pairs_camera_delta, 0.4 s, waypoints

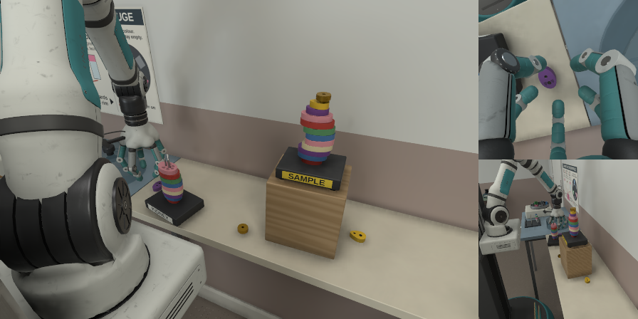R -276 30 855, 0 87 48, 18 -48 86, 56, tips 0 -36 147, 35 -11 146, 21 29 146, -21 29 146, -35 -11 147. Camera 523, -3 -86 -51

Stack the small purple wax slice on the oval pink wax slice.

position x=+23 y=-1 z=+5 rotation rx=+1.6 ry=-15.3 rz=-10.8 grip=+1 thumb thumb_x=+0 thumb_y=+0 thumb_z=+0 index index_x=+0 index_y=+0 index_z=+0 middle middle_x=+0 middle_y=+0 middle_z=+0 ring ring_x=+0 ring_y=+0 ring_z=+0 little little_x=+0 little_y=+0 little_z=+0
